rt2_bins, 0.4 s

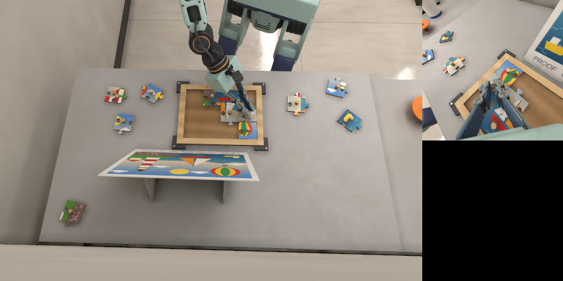R 410 74 45, 12 59 -80, 98 -20 0, 10. Base. Camera 847 142 895, -32 -15 -94, -39 92 -1

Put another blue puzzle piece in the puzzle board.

0 128 128 126 128 128 128 255 128 128 128
